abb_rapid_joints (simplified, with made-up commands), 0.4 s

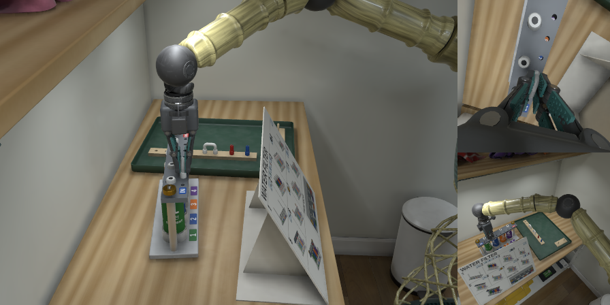R joints 114 6 56 64 -54 -75 134, 900 74 1005, -1 0 -100, -100 -3 1, 9. Torso joints 597. Base. Camera 815 1047 1557, -2 -88 -48, -100 2 0
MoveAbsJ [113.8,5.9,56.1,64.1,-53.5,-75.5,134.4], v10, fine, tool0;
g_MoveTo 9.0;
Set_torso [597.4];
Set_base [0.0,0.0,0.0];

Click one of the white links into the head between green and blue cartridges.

MoveAbsJ [113.2,5.7,55.6,63.9,-53.5,-74.8,134.3], v20, fine, tool0;
g_MoveTo 0.4;
Set_base [-0.2,0.1,0.0];
